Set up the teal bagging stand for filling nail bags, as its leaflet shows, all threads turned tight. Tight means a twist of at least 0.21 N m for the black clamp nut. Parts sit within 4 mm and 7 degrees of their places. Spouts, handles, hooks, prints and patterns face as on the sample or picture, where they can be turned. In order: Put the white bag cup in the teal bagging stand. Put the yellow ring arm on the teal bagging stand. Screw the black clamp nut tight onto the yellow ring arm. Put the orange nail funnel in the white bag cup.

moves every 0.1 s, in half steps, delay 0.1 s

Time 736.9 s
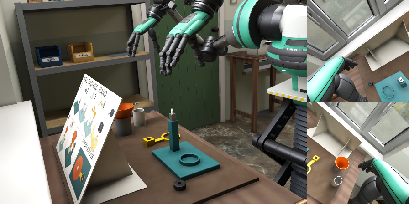C517 R488530533500600499413500451096t515488623i521606624m504606625r487607622l472604602e559538580 L515528430500600500588499547096t515512623i521394624m504394625r487393622l472396602e590498376

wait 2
Ri501500500r500489501l500498501
Ri502500500m501500500r500458494l502476507
Ri502500500m502500500r502437467l506446496
Rm502500500r503450448l507439468
Rl505462455
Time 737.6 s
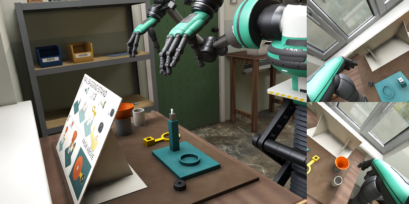C517 R488530533500600499413500451096t515488623i523605624m505606625r488562613l474576609e559538580 L515528430500600500588499547096t515512623i521394624m504394625r487393622l472396602e590498376

Rl501489465
Rl500500486
Ri500498501r500501495l500501494
R496514498500502500500t500506501i500491501m500494500 L506496491
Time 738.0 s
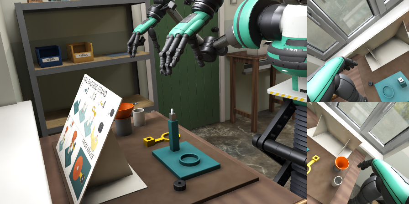C517 R488530533500600499413500451096t515488623i523606624m506606625r490540571l478538563e559538580 L515528430500600500588499547096t515512623i521394624m504394625r487393622l472396602e590498376

R491534494500508500500t500511501i500487501m500488500 L512492479
R485560489500514500500t500508501m500488500r500500499 L519486464
R479580488501520502500t500506500m500495500 L525482452
R475594486501526502500t500502500i501500500 L530478446
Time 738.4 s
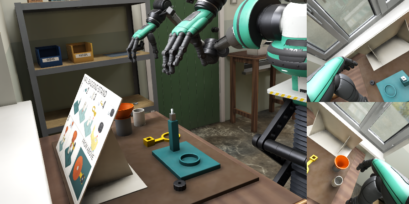C517 R486537532500600499410500456082t515497624i523593626m506596625r490541566l478539560e561541579 L518526426500600500588500547096t515512623i521394624m504394625r487393622l472396602e592498373

R474598484501528502500t500510501i500496500m500496500r500500499l500500499 L534476441
R476600483501528502500t500503500i500499500m500497500r500499500 L535476435
R475600486501530502500t500508500i500497500m500496500r500500499 L535474433e556492462
R476598488501528502500t500498500i500502500m501500500r500500501 L537474432
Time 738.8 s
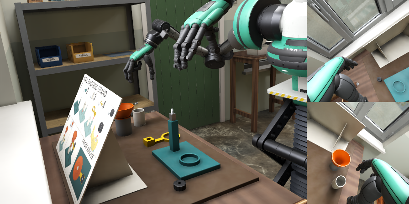C517 R481555529500600500404500472074t515503625i523590625m506593625r490540566l478539560e566547578 L523522416500600500588500547096t515512623i521394624m504394625r487393622l472396602e602498364

R478594486501524502500t500497500m500501500 L539472430
R483580490501520502500m500501500 L538476433
R488558494500514503500e501510494 L535476435
R493534497500508503500r500500499 L533476439
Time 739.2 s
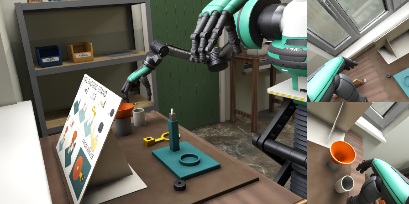C517 R476577526500600501400500493075t515502625i523592626m506592625r490540567l478539559e567550576 L532516399500600500588500547096t515512623i521394624m504394625r487393622l472396602e615498357

R497514500500504500500 L532478445
L526480454
R500498500 L522484462
L514490475
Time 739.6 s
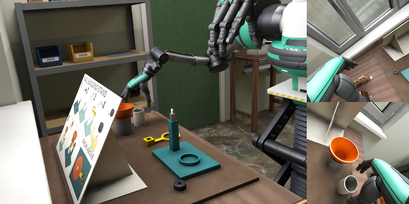C517 R475582525500600501400500497075t515502625i523592626m506592625r490540566l478539559e567551575 L538512388500600500588500547096t515512623i521394624m504394625r487393622l472396602e624499353

L505496489
hold
hold
R500502500t500499500
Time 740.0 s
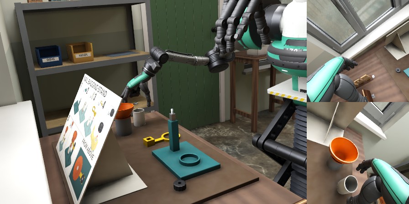C517 R475582525500600501400500497075t515502625i523592626m506592625r490540566l478539559e567551575 L540510384500600500588500547096t515512623i521394624m504394625r487393622l472396602e627499353

R502514499t500504500i500496500m500495500
R502528499t500504500
R503536500i500496500m500495500
R503536500t500503500i500496500m500495500
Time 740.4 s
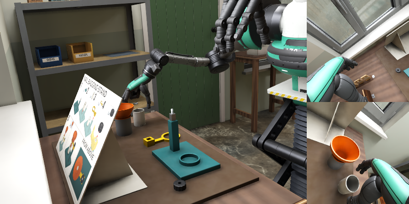C517 R475585525500600501400500497070t515504625i523589625m506588625r490540566l478539559e567552575 L540510384500600500588500547096t515512623i521394624m504394625r487393622l472396602e627499353

R502528499t500504500i500496500m500495500
R500520500i500495500m500495500
R500512500t500503500i500495500m500495500
Rt500504500i500495500m500495500
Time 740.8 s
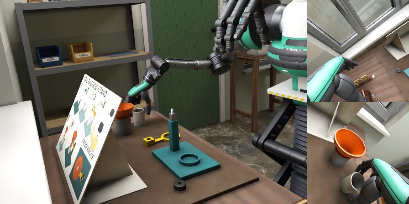C517 R475591525500600500400500497060t515508625i523584625m506582625r490540566l478539559e569554574 L540510384500600500588500547096t515512623i521394624m504394625r487393622l472396602e627499353

Rt500504500i500495500m500495500
Rt500504500i500495500m500495500
Rt500504500i500495500m500495500
R500498500t500504500i500495500m500495500
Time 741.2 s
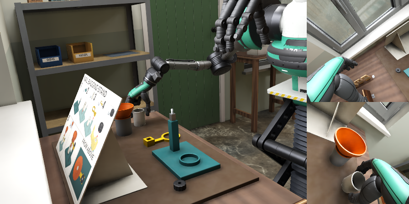C517 R475592525500600501400500497050t515512625i523578626m506576625r490540566l478539559e569554574 L540510384500600500588500547096t515512623i521394624m504394625r487393622l472396602e627499353

Rt500504500i500495500m500495500
Rt500500499i500499500m500498500
Rt500506499i500498499m500498499
Rt501512498i500496499m500496498r500500497l501501498
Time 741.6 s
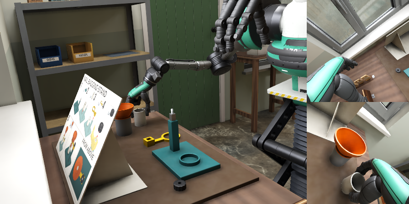C517 R475592525500600501400500497045t515513625i523574626m506572626r490540566l478539559e569554574 L540510384500600500588500547096t515512623i521394624m504394625r487393622l472396602e627499353

Rt501516498i499493499m500494498
Rr500500497l501501497
R503496500t501515498i499492499m500492498r500500497
R512480496r500500497l500500498
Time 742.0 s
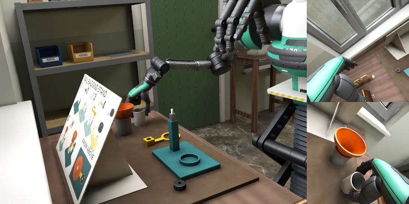C517 R475592525500600501400500497042t515516624i523574625m506572625r490540563l479540557e569554574 L540510384500600500588500547096t515512623i521394624m504394625r487393622l472396602e627499353

R523460491r500500497l500500498
R539442475
R554432459500496500500i499491498m500495498r500501497l500501498
R559432445500486500500
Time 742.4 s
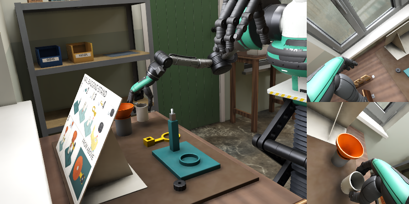C517 R480584523500600500400500497041t515516624i524574626m506570625r490540560l479540554e570553575 L540510384500600500588500547096t515512623i521394624m504394625r487393622l472396602e627499353

R558434436500476497500e483482507
R555436429500470497500m500495499r499501498l500501498e472478505
R553442423499468498500e463476500
R551446417499466498500
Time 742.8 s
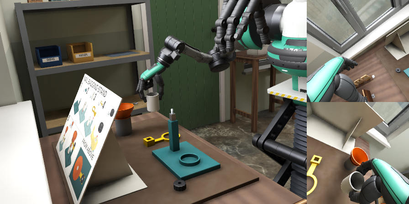C517 R492570510500600501402500482041t515516624i524573625m506570625r490541557l478541552e567550576 L540510384500600500588500547096t515512623i521394624m504394625r487393622l472396602e627499353

R549450413499464498500r500502499
R546454410499464498500
R545458408499462498500
R542464408499462498500
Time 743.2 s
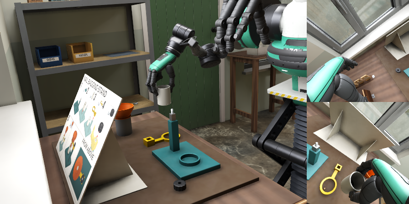C517 R501561494500600501408500461041t515516624i524573625m506570625r490543556l478542551e556544575 L540510384500600500588500547096t515512623i521394624m504394625r487393622l472396602e627499353

R540470405499462498500e437508440
R538476402497462500500e442528419
R537484397497462500500
R534496397499464498500
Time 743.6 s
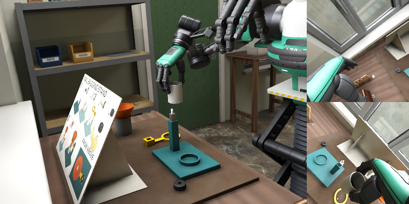C517 R511553472500600501424501435041t515516624i524573625m506570625r490543556l478542551e543544563 L540510384500600500588500547096t515512623i521394624m504394625r487393622l472396602e627499353

R531508396500464500500
R524526399498464501500
R518544406497464500500
R509566420499466498500
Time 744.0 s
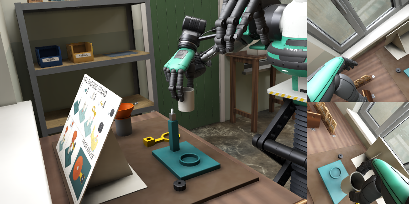C517 R518555450500600501444501417041t515516624i524573625m506570625r490543556l478542551e535550543 L540510384500600500588500547096t515512623i521394624m504394625r487393622l472396602e627499353

R499582434500468500500
R492592451498472501500
R488592469497476500500
R487578485497484500500
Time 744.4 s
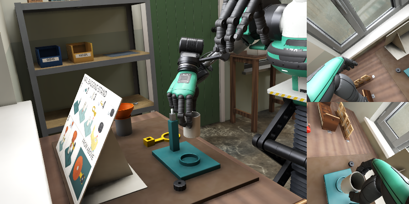C517 R519571435500600501465501406041t515516624i524573625m506570625r490543556l478542551e536555535 L540511384500600500588500547096t515512623i521394624m504394625r487393622l472396602e627499353

R488556494
R494530499498498501500
hold
hold
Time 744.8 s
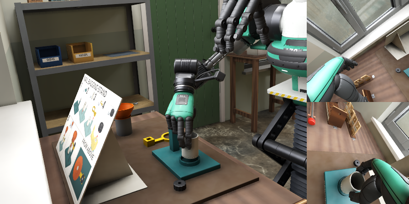C517 R516583433500600500473500404041t515516624i524573625m506570625r490543556l478542551e539558536 L540510384500600500588500547096t515512623i521394624m504394625r487393622l472396602e627499353

hold
hold
hold
R496502501498500497500
R493504500495500494500
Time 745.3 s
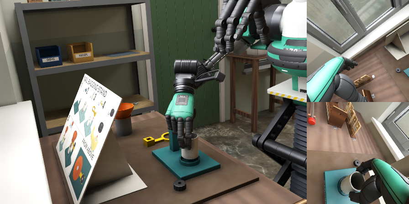C517 R516583433500600500473500404041t515516624i524573625m506570625r490543556l478542551e539558536 L540510384500600500588500547096t515512623i521394624m504394625r487393622l472396602e627499353

R496506501
R498508501
R500510500
R500508500
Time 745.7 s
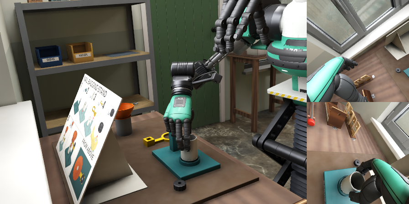C517 R516585433503600498473499404041t515516624i524573625m506570625r490543556l478542551e539558537 L540510384500600500588500547096t515512623i521394624m504394625r487393622l472396602e627499353

R500508500
R500508500
R500508500
R503506500
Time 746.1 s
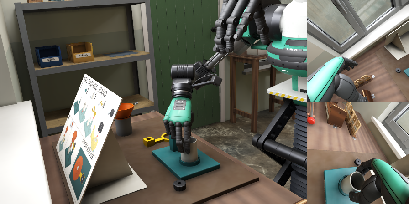C517 R515587433503600498473499404041t515516624i524573625m506570625r490543556l478542551e540559537 L540510384500600500588500547096t515512623i521394624m504394625r487393622l472396602e627499353

R503504500
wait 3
Rt500508499i499496499m500498499
R500498500t501500500i500499500m500499500
R500496500t500499500i500501500m500501500
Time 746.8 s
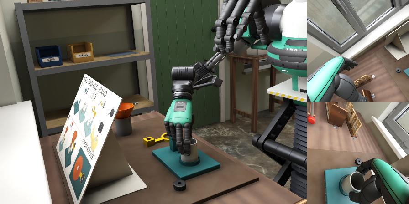C517 R516587433503600498473499404041t515516624i524574625m506570625r490543556l478542551e540559537 L540510384500600500588500547096t515512623i521394624m504394625r487393622l472396602e627499353

R500492500t500498500i500501500m500502500
R500474500t500498500i500502500m500503500
R496456501500498500500t500498500i500503500m500503500
R476450500500492500500t500495500i500507500m500510500r500498504l500499503
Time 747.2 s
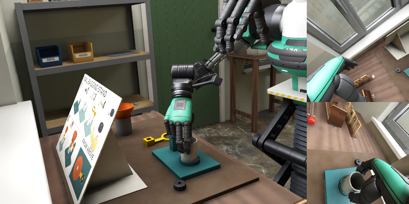C517 R516585433503600498473499404046t515513624i524575625m506572625r490543556l478542551e540558537 L540511384500600500588500547096t515512623i521394624m504394625r487393622l472396602e627499353

R450458502500482500500t500497500
R426468514501474502500t500499500r500498507l501498506 L500500500
R415478529501468502500l500499503
R422494549500464500500t500501500r500500504l500500503
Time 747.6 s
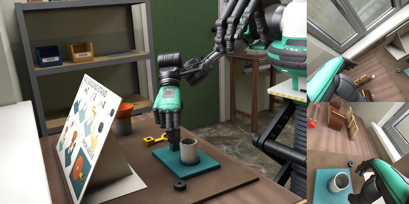C517 R506576434502600499484499401057t515510624i524582625m506582625r490541560l478540555e534553534 L540510384500600500588500547096t515512623i521394624m504394625r487393622l472396602e627499353

R439510566500462500500r500500502l500500502
R458526575501462502500r500500502
R472534577501464502500
R481540580501464502500r500500502l501500501
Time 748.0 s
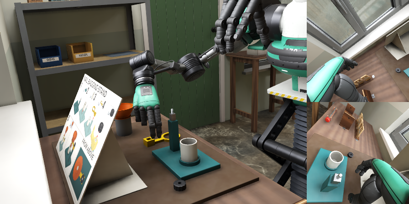C517 R492578447502600499511499401057t515511624i524582625m506582625r490541565l478540558e532549537 L540511384500600500588500547096t515512623i521394624m504394625r487393622l472396602e627499353

R485542582501464502500
R486544584501464502500
R487540581501466502500l500499501
R486530567501474502500
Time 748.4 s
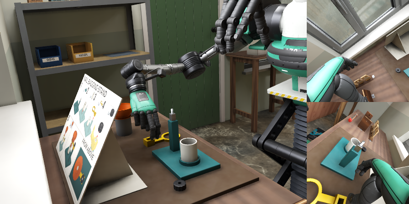C517 R489587464501600500537499407057t515511624i524582625m506582625r490541566l479540559e534548544 L540511384500600500588500547096t515512623i521394624m504394625r487393622l472396602e627499353

R485516545500484500500
R490506524502492499500
R496502508
hold
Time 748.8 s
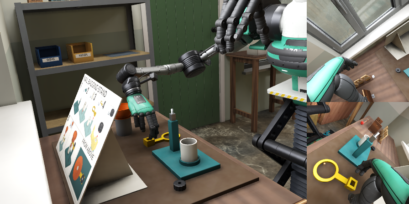C517 R486591474500600500549499413057t515511624i524582625m506582625r490541566l479539560e534547546 L540511384500600500588500547096t515512623i521394624m504394625r487393622l472396602e627499353

hold
R500510497t500503500i500497500m500497500
R501522494498500501500t500506500i500495500m500495500
R499530496i500495500
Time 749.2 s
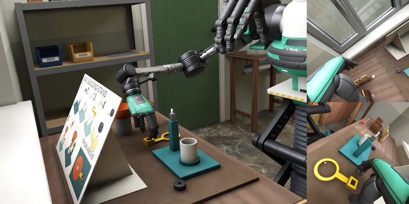C517 R486592474500600500549500413056t515511624i524582625m506582625r490541566l479539560e534548546 L540510384500600500588500547096t515512623i521394624m504394625r487393622l472396602e627499353

R499528498t500505500i500495500m500495500
R502524499t500504500i500495500m500495500
R502516499t500504500i500495500m500495500
R500508500t499504500i500495500m500495500
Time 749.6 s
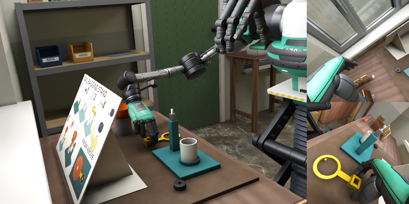C517 R485597473500600499549499413044t515517624i524576625m506576625r490541566l479539560e535549545 L540511384500600500588500547096t515512623i521394624m504394625r487393622l472396602e627499353

Rt499504500i500495500m500495500
Rt500504500i500495500m500495500
Rt500504500i500495500m500495500
Rt500504500i500494500m500495500
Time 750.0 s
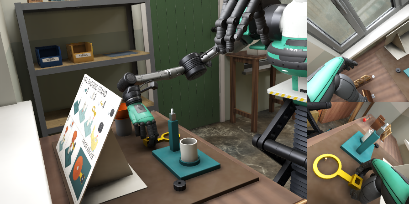C517 R486599473500600499549499413032t515522624i524569626m506569625r490541566l479539560e535550544 L540511384500600500588500547096t515512623i521394624m504394625r487393622l472396602e627499353

Rt500504500i500497500m500495500
Rt500505499i499497499m500498499r500500499
Rt501516496i499493497m500494497r500500497l501501498
Rt502526492i498488496m500490495l501500497
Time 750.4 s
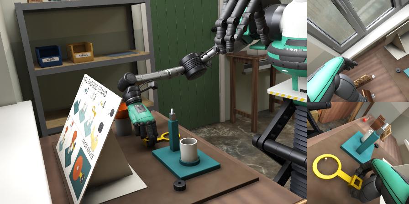C517 R486599473500600499549500413027t515524625i524566626m506566625r490541566l479539560e535550544 L540511384500600500588500547096t515512623i521394624m504394625r487393622l472396602e627499353

Rt503528491i498486496m500488495r500500497l501500497
Rt503528491i498485496m499487495r500500497l501500497
Rr500500497
Rr500500497l500500498
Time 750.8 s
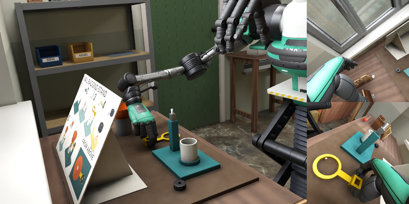C517 R486599473500600499549500413025t515526624i524565625m506565625r490540562l479539556e535550544 L540511384500600500588500547096t515512623i521394624m504394625r487393622l472396602e627499353

R500496500t503528490r500500497l500500498
hold
Rr500501497l500501498
hold
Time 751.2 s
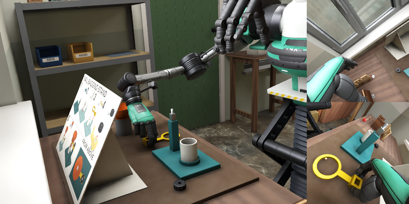C517 R485599473500600499549499413024t515526624i524565626m506565625r490540559l479539554e535550544 L540511384500600500588500547096t515512623i521394624m504394625r487393622l472396602e627499353

hold
R502478499500508500500r499501499l500501499
R502454499500516500500
R502440499500526500500
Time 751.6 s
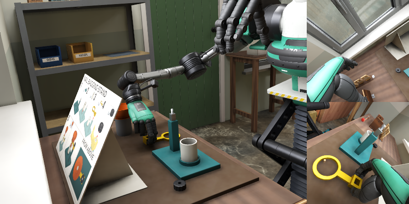C517 R485596473500600499546499411024t515526624i524565626m506565625r490542557l478541552e535549545 L540511384500600500588500547096t515512623i521394624m504394625r487393622l472396602e627499353

R502438499499532498500i498485495r500501499l500501499
R503438498499536498500
R503442498499536498500
R505444496500536497500
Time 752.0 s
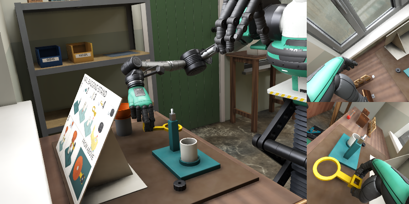C517 R486583473500600499524499403024t515526624i524565626m506565625r490543556l478542551e537547551 L540511384500600500588500547096t515512623i521394624m504394625r487393622l472396602e627499353

R506448495500536497500
R505448494499536498500
R507450493499536498500e503478525
R509450491499536498500
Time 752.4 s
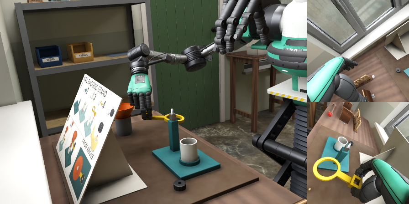C517 R487573472501600499497499400024t515526624i524565626m506565625r490543556l478542551e538544557 L540511384500600500588500547096t515512623i521394624m504394625r487393622l472396602e627499353

R509452491498536497500
R510452490498536497500
R512454489500536497500
R514454485499536498500
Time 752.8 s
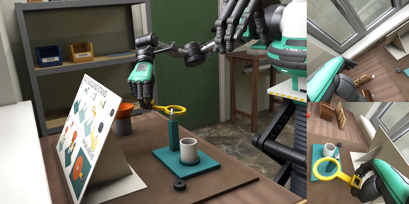C517 R489563470502600498471498404024t515526624i524565626m506565625r490543556l478542551e538540561 L540511384500600500588500547096t515512623i521394624m504394625r487393622l472396602e627499353

R517456483499536498500
R520458480499536498500
R524462475499536498500
R528468470500536497500
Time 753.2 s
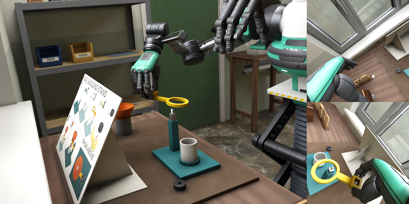C517 R493554466502600497447499415024t513526624i524565626m506565625r490543556l478542551e537538560 L540510384500600500588500547096t515512623i521394624m504394625r487393622l472396602e627499353

R531474468500536497500
R534484465499536498500
R536496464499536498500
R536512464499536498500
